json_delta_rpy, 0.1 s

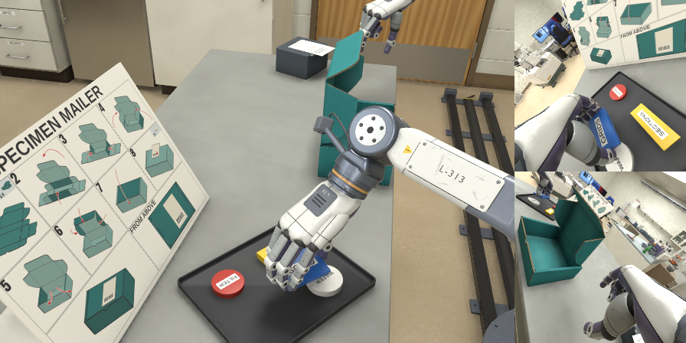R 621 -289 936, 15 14 -98, 72 67 21, 45, tips 15 6 124, 15 88 125, 7 43 74, -10 40 66, -21 39 59. L 653 384 842, 1 0 -100, -69 -73 -1, 70, tips 15 -8 125, 21 -93 126, 4 -93 125, -13 -92 121, -28 -92 108. Base. Camera 568 912 1374, 23 -79 -57, -96 -28 0

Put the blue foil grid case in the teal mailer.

{"left": {"position": {"x": -10.1, "y": -20.7, "z": 4.0}, "rotation": {"roll": 0.0, "pitch": 0.1, "yaw": -2.5}, "grip": 0.58}}
